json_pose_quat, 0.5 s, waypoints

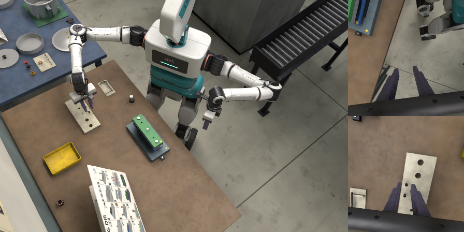R 457 -352 77, 0 1 -100, 87 -50 0, 26. L 330 300 182, 0 0 -100, -100 1 0, 40. Base. Camera 1100 339 1453, -50 -14 -86, -39 92 7
{"right": {"position": [0.457, -0.352, 0.077], "rotation": [0.003, -0.866, -0.500, -0.001], "gripper": 0.026}, "left": {"position": [0.330, 0.300, 0.182], "rotation": [0.002, -0.702, 0.712, -0.001], "gripper": 0.040}, "base": [0.000, 0.000, 0.000]}

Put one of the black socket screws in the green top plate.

{"right": {"position": [0.457, -0.358, 0.058], "rotation": [0.001, -0.866, -0.500, -0.002]}, "left": {"position": [0.331, 0.300, 0.182]}}
